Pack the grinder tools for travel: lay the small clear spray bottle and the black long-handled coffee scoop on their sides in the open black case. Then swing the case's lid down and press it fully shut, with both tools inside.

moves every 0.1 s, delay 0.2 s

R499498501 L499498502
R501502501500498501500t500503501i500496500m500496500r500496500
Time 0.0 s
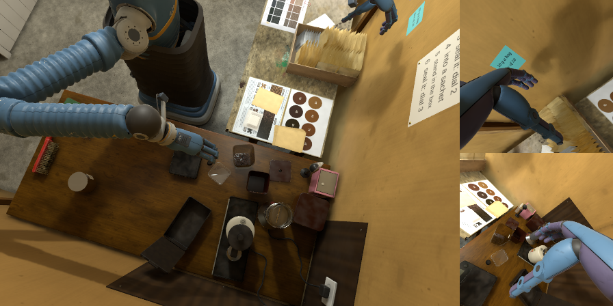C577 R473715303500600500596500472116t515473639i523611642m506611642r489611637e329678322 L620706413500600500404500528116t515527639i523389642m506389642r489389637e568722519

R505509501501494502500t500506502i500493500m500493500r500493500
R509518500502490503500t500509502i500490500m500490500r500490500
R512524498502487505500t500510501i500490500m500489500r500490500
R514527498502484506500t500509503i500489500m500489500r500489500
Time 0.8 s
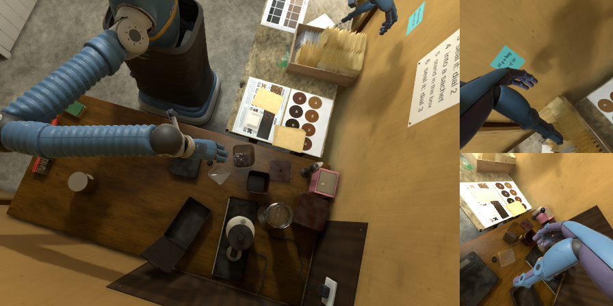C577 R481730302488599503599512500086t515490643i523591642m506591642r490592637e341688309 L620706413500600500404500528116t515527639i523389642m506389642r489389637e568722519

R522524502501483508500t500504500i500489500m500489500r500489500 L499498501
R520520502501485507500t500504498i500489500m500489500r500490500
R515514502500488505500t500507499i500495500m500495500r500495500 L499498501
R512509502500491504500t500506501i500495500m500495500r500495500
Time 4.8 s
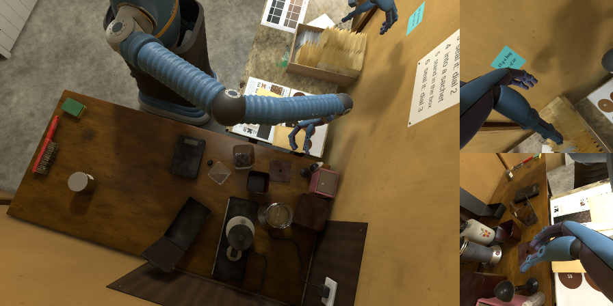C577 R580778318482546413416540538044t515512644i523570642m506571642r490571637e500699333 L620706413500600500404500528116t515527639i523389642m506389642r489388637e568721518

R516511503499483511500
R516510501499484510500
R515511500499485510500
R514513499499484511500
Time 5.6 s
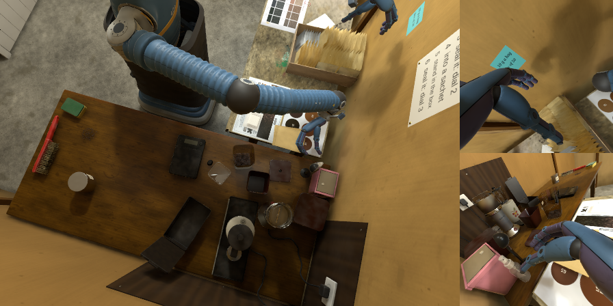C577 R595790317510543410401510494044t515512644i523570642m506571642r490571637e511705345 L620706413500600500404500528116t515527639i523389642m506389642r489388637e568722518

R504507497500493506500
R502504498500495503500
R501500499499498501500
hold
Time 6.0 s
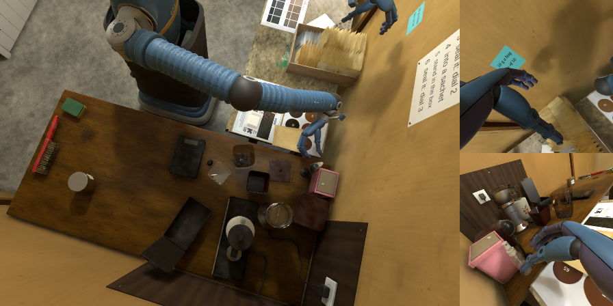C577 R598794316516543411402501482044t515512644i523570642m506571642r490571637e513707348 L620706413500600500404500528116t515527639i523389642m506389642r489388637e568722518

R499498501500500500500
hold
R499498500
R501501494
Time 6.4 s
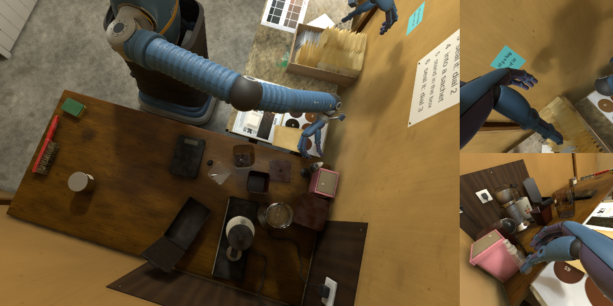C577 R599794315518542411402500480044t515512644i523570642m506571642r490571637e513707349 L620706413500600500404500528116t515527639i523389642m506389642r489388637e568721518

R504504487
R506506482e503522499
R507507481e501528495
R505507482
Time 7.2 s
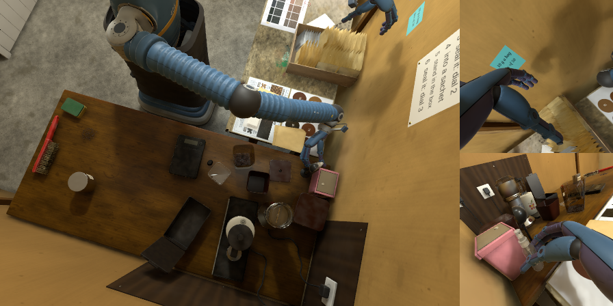C577 R602800304518543411402500480044t515512644i523570642m506571642r490571637e513716346 L620706413500600500404500528116t515527639i523389642m506389642r489388637e568721518

hold
hold
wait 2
R499496502
hold
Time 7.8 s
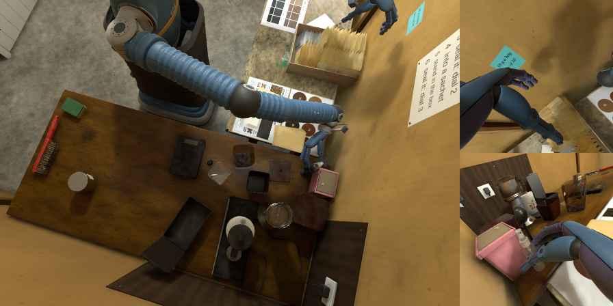C577 R602799304518543411402500480044t515512644i523570642m506571642r490571637e513716346 L620706413500600500404500528116t515527639i523389642m506389642r489388637e568721518

R499496502
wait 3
Rt500504500i500497500m500496500r500496500
Rt500505500i500496500m500495500r500495500
Ri500496500m500495500r500495500
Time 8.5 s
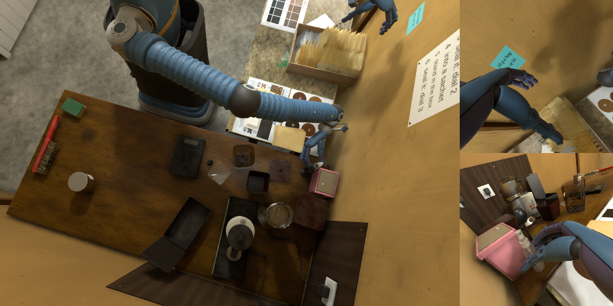C577 R602799305518543411402500480044t515512644i523570642m506571642r490571637e513715346 L620706413500600500404500528116t515527639i523389642m506389642r489388637e568721518

Rt500505500i500496500m500495500r500495500
Rt500505500i500496500m500495500r500495500
Rt500505500i500496500m500499500r500495500
Rt500501500i500499500m500499499r500496500
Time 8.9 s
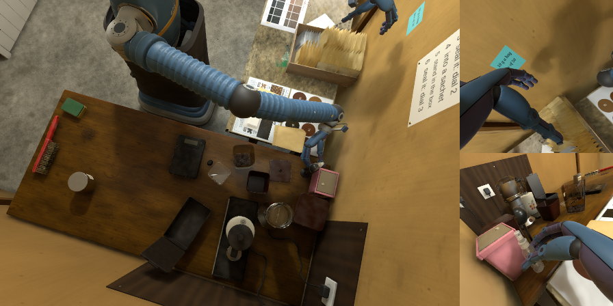C577 R602799305518542411402500480033t515517644i523566642m506565642r490565637e513715346 L620706413500600500404500528116t515527639i523389642m506389642r489388637e568721518

Rt500508500i500496498m500497498
Rt500515501i499492497m500494498
Rt501520500i499490497m500494498
Rt501518500m500494498
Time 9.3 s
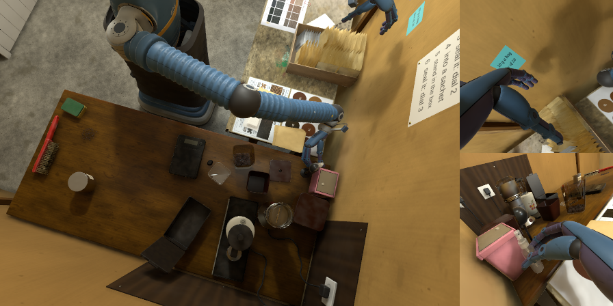C577 R602799305518542411402500480030t515519644i523564642m506565642r490560637e513715346 L620706413500600500404500528116t515527639i523389642m506389642r489388637e568721518

Rt501517499i499488496m500492497r500498500
Rr500497499
Rr500496499
hold
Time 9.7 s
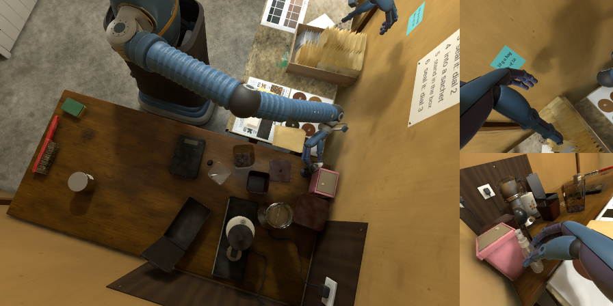C577 R602799305518543411402500480027t515523645i523565642m506565642r490560638e513715346 L620706413500600500404500528116t515527639i523389642m506389642r489388637e568721518

R499496502500500499500
R499487506500500497500
R499479510499501495500
R498479513499502490500
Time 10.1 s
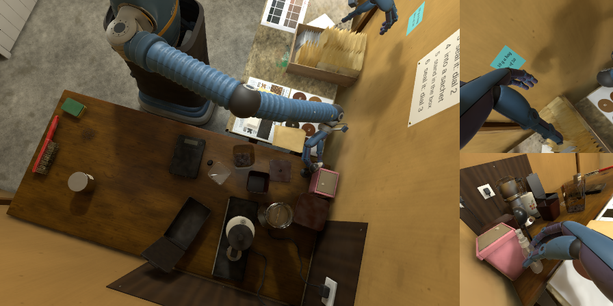C577 R602799305518543411402500480027t515522644i524564642m506564642r489559638e513715346 L620706413500600500404500528116t515527639i523389642m506389642r489388637e568721518

R497487513500503486500
R498493511500505483500
R498497509500507482500
R496499507501509483500e499507497
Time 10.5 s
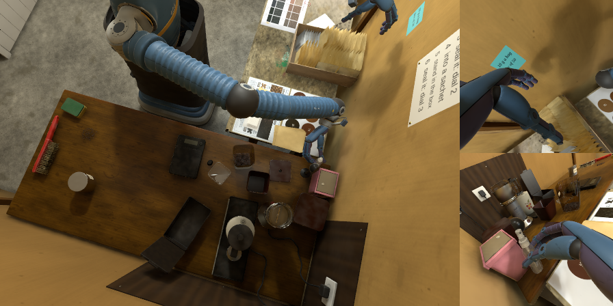C577 R602793309521540411402511482027t515522644i524564642m506564642r489559638e510710343 L620706413500600500404500528116t515527639i523389642m506389642r489388637e568721518

R494497506502510484500e497504496
R493495507503511484500e497504495
R493495506503512484500e497505495
R492495505502512485500
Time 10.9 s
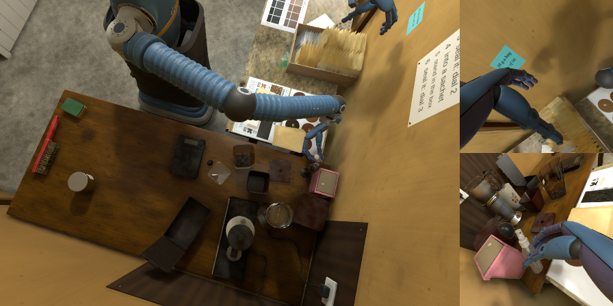C577 R601792312520535409407537495027t515522644i524564642m506564642r489559638e508710340 L620706413500600500404500528116t515527639i523389642m506389642r489388637e568721518

R492494505502512486500
R492495505503512486500
R492494504504512485500
R492493504503513485500
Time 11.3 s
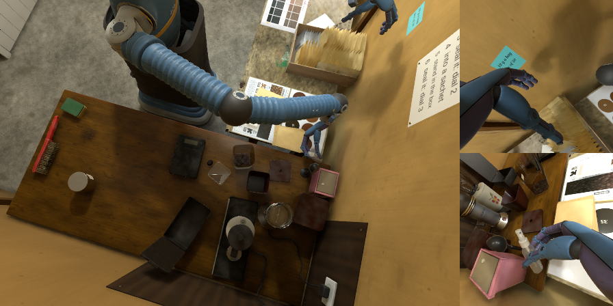C577 R598790314513535407417555509027t515522644i524564642m506564642r489559638e505710336 L620706413500600500404500528116t515527639i523389642m506389642r489388637e568721518

R491492503503513486500
R491493504504513486500
R491493503504513486500e490499490
R490492503503513486500
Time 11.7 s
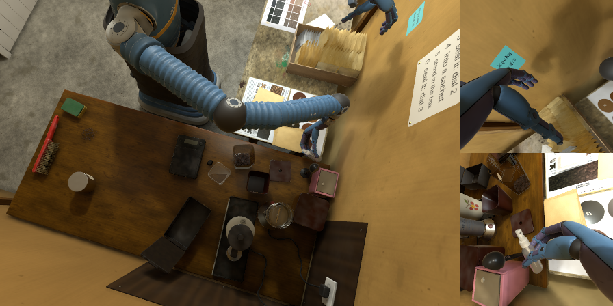C577 R594789315502538408436571528027t515522644i524564642m506564642r489559638e500709330 L620706413500600500404500528116t515527639i523389642m506389642r489388637e568721518

R488492502503513487500
R487491501504513487500
R486491500504513486500
R485491498504513486500
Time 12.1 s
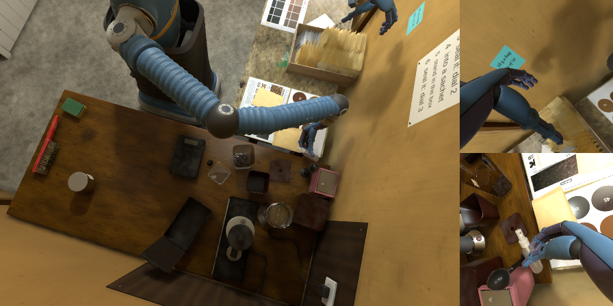C577 R589787316493543410458580542027t515522644i524564642m506564642r489559638e494707324 L620706413500600500404500528116t515527639i523389642m506389642r489388637e568722518

R483491497504514487500t502518500i498488496
R482491496504514487500
R480489495504514487500
R478488494504514488500e473497482
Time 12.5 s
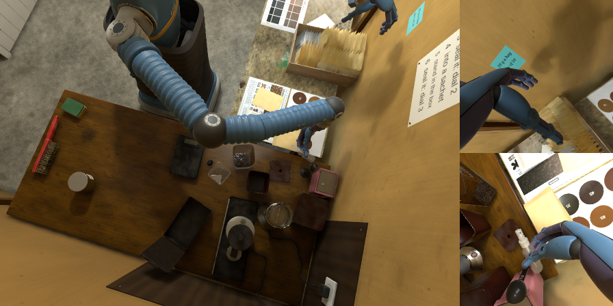C577 R583784315485551415484583553027t515522644i523564642m506564642r489559638e484707316 L620706413500600500404500528116t515527639i523389642m506389642r489388637e568722518

R477488493504514488500
R476489491504514488500
R474488489504515488500
R471487488505515488500
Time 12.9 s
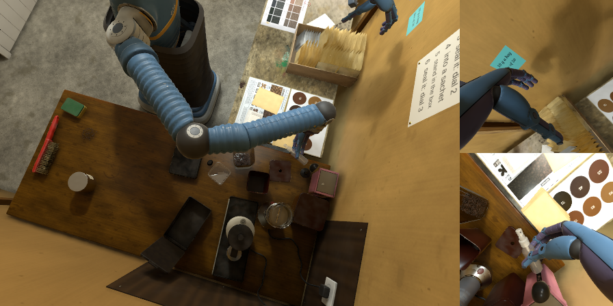C577 R574781313479559422510581558027t516522645i523565642m506564642r489558638e471705307 L620706413500600500404500528116t515527639i523389642m506389642r489388637e568722518

R469487487505515488500
R467486485505515488500
R465486483505515489500e452506482
R463486482504515489500e451506484
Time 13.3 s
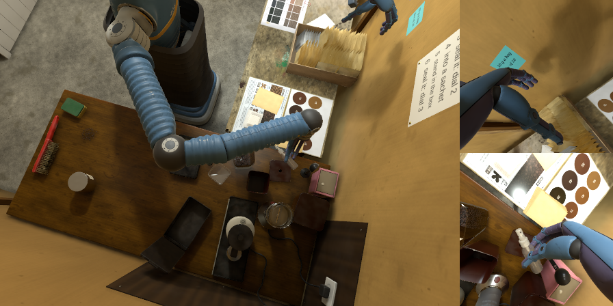C577 R562777308474568432537573558027t516522645i523565642m506564642r489558638e453706297 L620706413500600500404500528116t515527639i523389642m506389642r489388637e568722518

R462488481504515489500t500517500e451508486
R461490479503515489500
R460492478503516490500
R459494477502516490500
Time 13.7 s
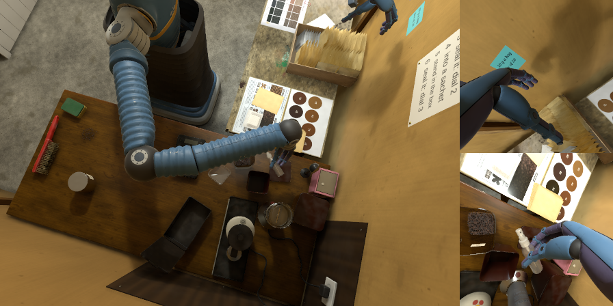C577 R549774302472576441557562553027t516522645i523565642m506564642r489558638e431709290 L620706413500600500404500528116t515527639i523389642m506389642r489388637e568722519

R458496476501516490500
R457497475500517490500
R456499475500517491500
R456501474499517491500
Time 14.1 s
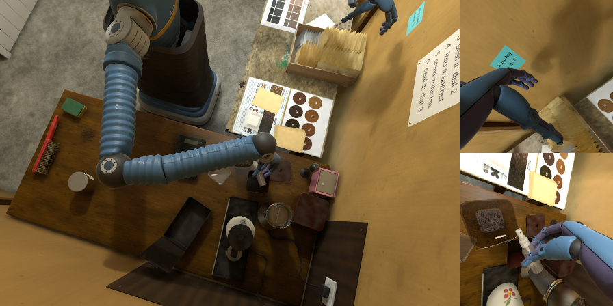C577 R530772291472583451579549538027t516522645i523564642m506564642r489558638e407716286 L620706413500600500404500528116t515527639i523389642m506389642r489388637e568722519

R456503473499517491500
R455505472498517491500
R454507471498517491500
R454509471497517492500e452524513
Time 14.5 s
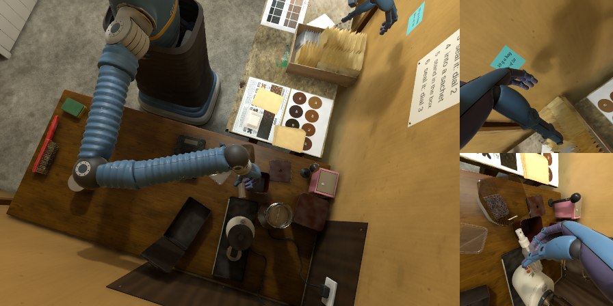C577 R514773281473586457590538519027t516522645i523564642m506564642r489558638e384726287 L620706413500600500404500528116t515527639i523389642m506389642r489388637e568722519

R454510470497517492500e455527515
R455511470497517492500t499517499m500493498e456526516
R455511470497517491500e458523518
R453513471497517492500e458522520
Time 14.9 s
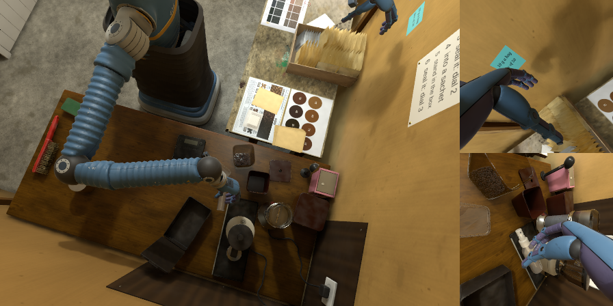C577 R493778267474589462596525491027t516522645i523564642m506564642r489558638e363737292 L620706413500600500404500528116t515527639i523389642m506389642r489388637e568722519

R453512472496516491500e460521522
R454512473496516491500e463522523
R456511475496515491500e466520523
R461509480496513492500e472518521
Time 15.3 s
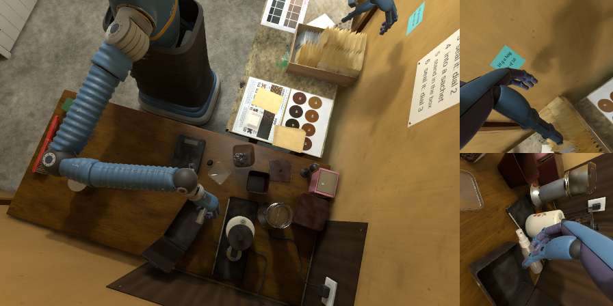C577 R474784254476590464594511467027t515522644i523564642m506564643r489559638e344747300 L620706413500600500404500528116t515527639i523389642m506389642r489388637e568722519

R467507486496510493500e475517520
R476504495496507495500e482515516
R484502502496504497500e487510512
R492499504497502498500e493503506
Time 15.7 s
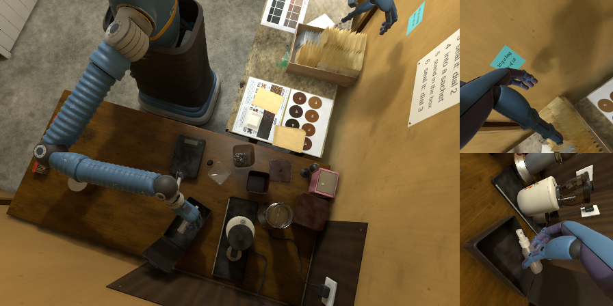C577 R458788245481591464586498450027t515522644i523564642m506564643r489559638e331755310 L620706413500600500404500528116t515527639i523389642m506389642r489388637e568722519

Re499501501
hold
hold
R500499501t502518500m499493497
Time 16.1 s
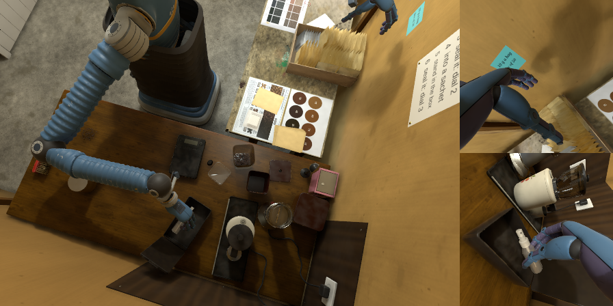C577 R454789245482591461584493446027t515522644i523564642m506564643r489559638e327758314 L620706413500600500404500528116t515527639i523389642m506389642r489388637e568722519

R499504500498497500500
R499511499497495500500
R498520497496495499500
R498526496497496499500e495504505
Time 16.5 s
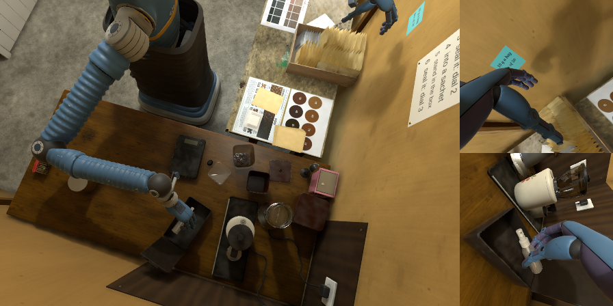C577 R454790244483590460585493448027t515522645i523564642m506564643r489558637e326758314 L620706413500600500404500528116t515527639i523389642m506389642r489388637e568722519

R497525497498497500500e498505503
R498520499e500504501
R499517501
R500511501500500499500
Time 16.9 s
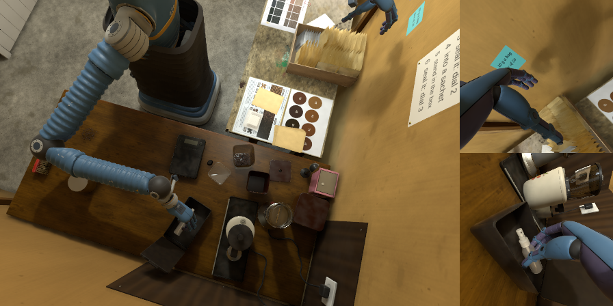C577 R454800242486588456588491453027t516522645i523564642m506564643r489558637e324760316 L620706413500600500404500528116t515527639i523389642m506389642r489388637e568722519

R499506502
R499501501
hold
Rt500517500
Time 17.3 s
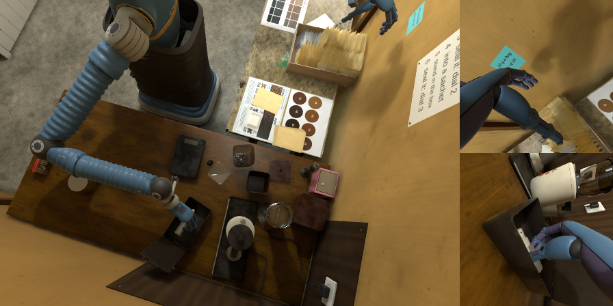C577 R454807242486589456588490453027t516522645i523564642m506564643r489558637e324760317 L620706413500600500404500528116t515527639i523389642m506389642r489388637e568722519

hold
Rt500508500i499494498m500496498r500499500
Rt501500500i500501500m500499500r500499500
Rt500499500m500501500r500501500
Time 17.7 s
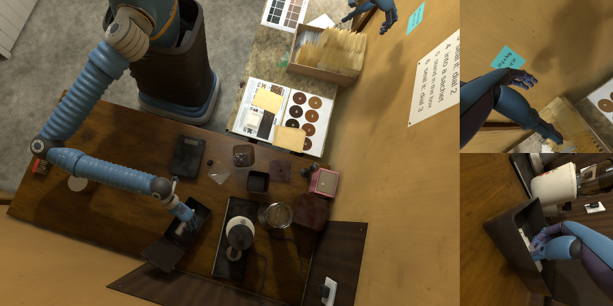C577 R454807242486589456588490453027t516522645i523564642m506564643r489558637e324760317 L620706413500600500404500528116t515527639i523389642m506389642r489388637e568722519

Ri500501500m500501500
Rt499500500m500501500r500502500
Rt500499500i500501500m500501500r500502500
Rt500497500i500503500m500504500r500504500
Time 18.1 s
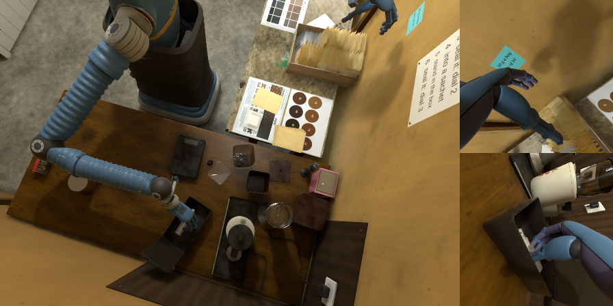C577 R454807242486589456588490453031t516520645i523566642m506565643r489559637e324760317 L620706413500600500404500528116t515527639i523389642m506389642r489388637e568722519

Ri500503500m500503500
Rt500497500i500502500r500503500
Ri500499500m500499500r500505500
R499496501i500498500m500499499r500505500
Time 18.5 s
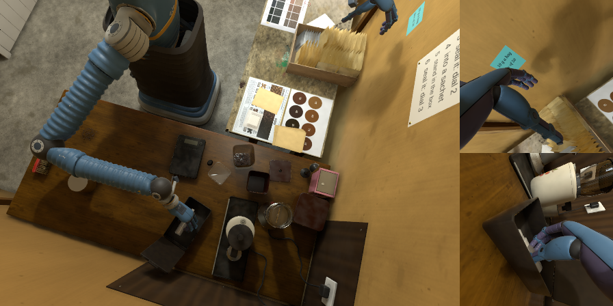C577 R454807242486589456588490453036t515518645i523569642m506569643r489562638e324760317 L620706413500600500404500528116t515527639i523389642m506389642r489388637e568722519

R499492501
R500486501
R500480501t499499500e503498497
R500477501e503499497
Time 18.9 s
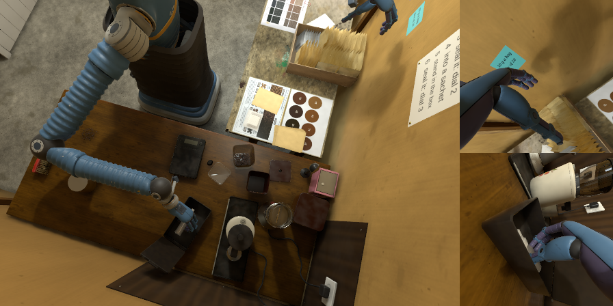C577 R453806242486589456588490453037t515516645i523568642m506568642r489568638e324760317 L620706413500600500404500528116t515527639i523389642m506389642r489388637e568722519

R499474501e503498497
R499475501e503498497
R499476501
R500483501
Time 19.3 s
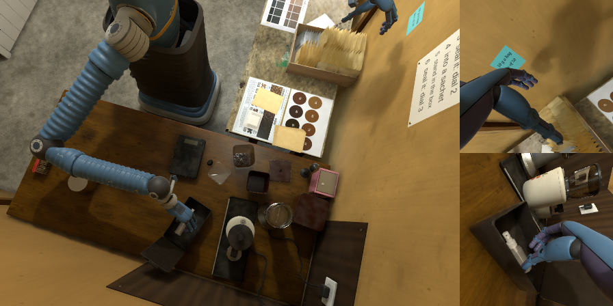C577 R454798242486589456588490454038t515515645i523567642m506568642r489568638e324760317 L620706413500600500404500528116t515527639i523389642m506389642r489388637e568722519

hold
hold
R499498501
hold
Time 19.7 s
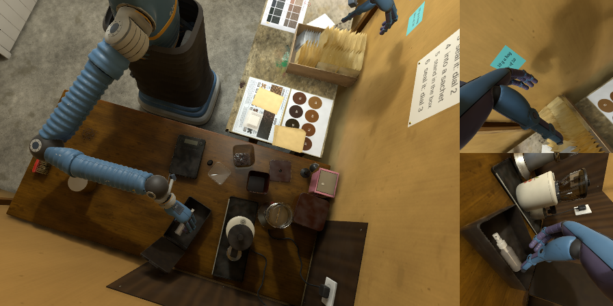C577 R454791242486589456588490453038t514515645i523567642m506568642r489568638e324759316 L620706413500600500404500528116t515527639i523389642m506389642r489388637e568722519

R501497502
R507494506498498503500
R515490510497496507500
R524486515496495511500e523483478
R530484518495494513500e532479473
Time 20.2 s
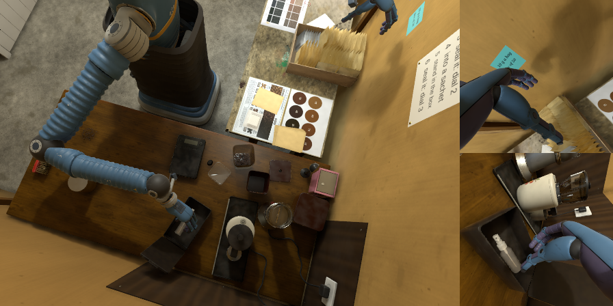C577 R455790243485587454589492455038t514515645i523567642m506568642r489568638e325758315 L620706413500600500404500528116t515527639i523389642m506389642r489388637e568722519

R535483520494492515500e536477471
R536484521493491516500
R536483521493491516500
R535483520493491516500
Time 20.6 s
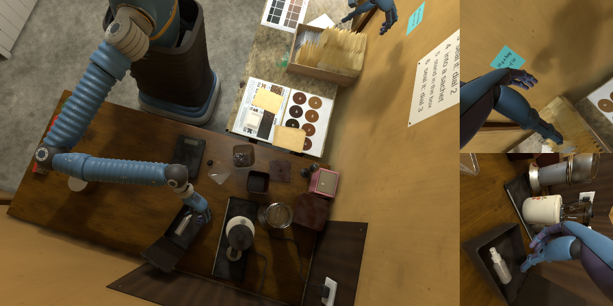C577 R468784250473579445593507465038t514515645i523567642m506568642r489568638e337750305 L620706413500600500404500528116t515527639i523389642m506389642r489388637e568722519

R535485520494491516500
R535486520494492516500
R534487519493492516500
R533487518493491515500
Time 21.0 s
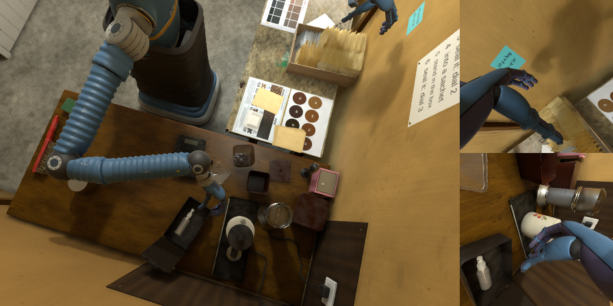C577 R482778258464566434593526475038t514515645i523567642m506568642r489568638e355739295 L620706413500600500404500528116t515527639i523389642m506389642r489388637e568722519

R533489518494491515500
R532489518494491516500
R532490517493491516500
R531491516493490516500e548484492
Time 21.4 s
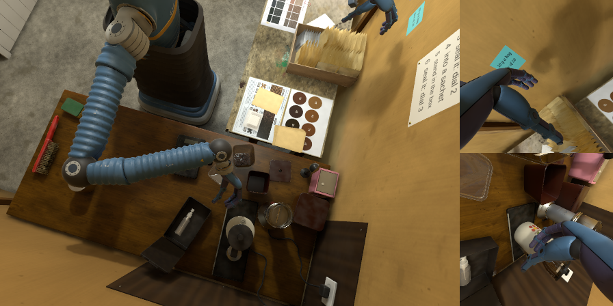C577 R495774263460552425589542483038t514515645i523567642m506568642r489568638e374731288 L620706413500600500404500528116t515527639i523389642m506389642r489388637e568722519

R531492516494490515500e547484494
R530492515494491515500e546485497
R529495514494491515500e545487500
R528495514493490516500e543487501
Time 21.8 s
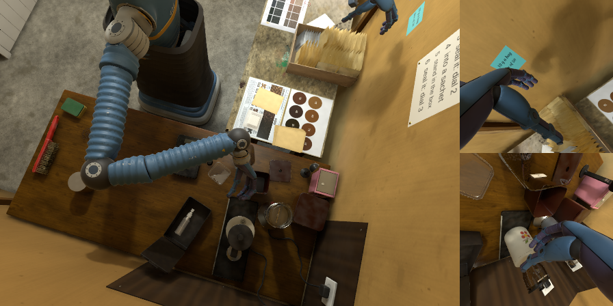C577 R510769270462534414578562490038t514515645i523567642m506568642r489568638e393725286 L620706413500600500404500528116t515527639i523389642m506389642r489388637e568721519

R527495514493490516500
R527496513494490515500
R527497512494490515500
R526498511494490515500
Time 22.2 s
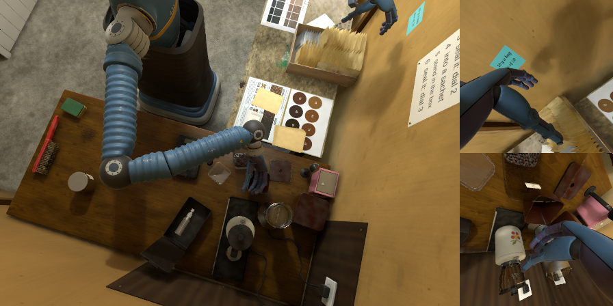C577 R522767275469517406562578493038t514515645i523567642m506568642r489568638e411719286 L620706413500600500404500528116t515527639i523389642m506389642r489388637e568722519

R525499511494490515500
R524499510493491515500e535490507
R523500510493491515500
R521500510494490515500
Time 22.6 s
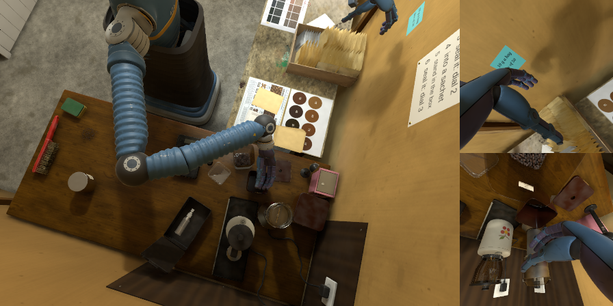C577 R534767279480502402545589493038t514515645i523567642m506568642r489568638e425716288 L620706413500600500404500528116t515527639i523389642m506389642r489388637e568722519

R519501509494490516500
R519500509493490516500
R518501509493490515500
R517501509493490515500
